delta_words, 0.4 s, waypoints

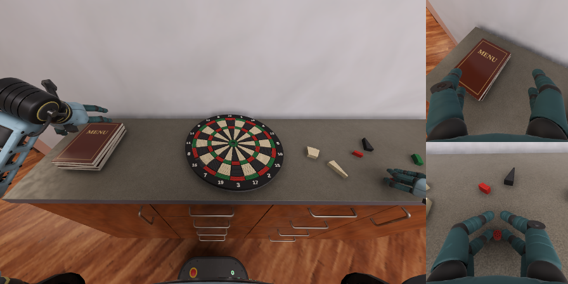R 696 490 277, 0 57 82, 100 0 0, 8, tips 19 -12 130, 19 13 130, -19 15 131, -19 -14 131. L -434 304 378, -35 71 61, 87 0 50, 112, tips 19 66 131, 19 -66 131, -19 -66 131, -19 66 131. Base. Head 0 47. Camera 522, 0 73 68, 100 0 0

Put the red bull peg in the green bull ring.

R left 17 up 36 away 5 ccw 2 open 3t500498501i500501501m500499501r500500501 L right 0 B500500500
